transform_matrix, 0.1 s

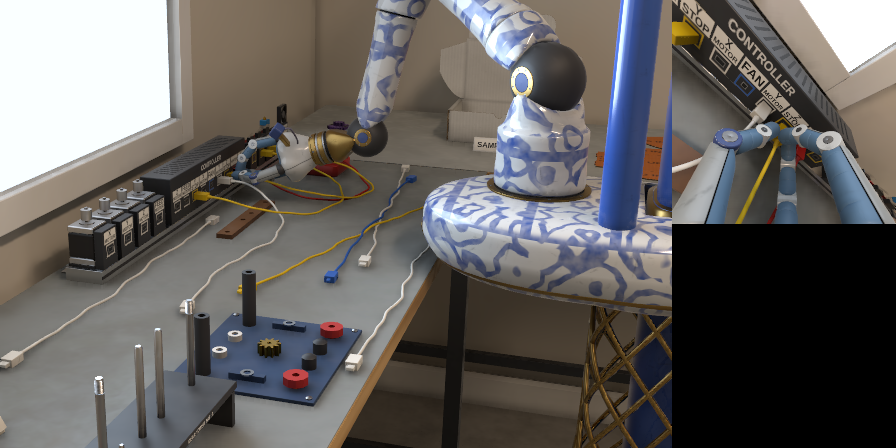R 615 -152 56, 94 6 -32, 15 -95 27, 4, tips 0 -14 146, 2 1 140, -8 11 145. Base. Camera -40 1513 527, 26 -92 -31, -96 -28 2
matrix: 0.293 0.151 0.944 0.615 0.305 -0.950 0.057 -0.152 0.906 0.272 -0.325 0.056; gripper: 0.004; thumb: 0.000 -0.014 0.146; index: 0.002 0.001 0.140; middle: -0.008 0.011 0.145
base: 0.000 0.000 0.000

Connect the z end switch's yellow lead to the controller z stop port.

matrix: 0.285 0.148 0.947 0.619 0.392 -0.920 0.026 -0.150 0.875 0.364 -0.320 0.053; gripper: 0.000; thumb: 0.000 0.000 0.139; index: -0.005 -0.003 0.136; middle: 0.006 -0.003 0.135
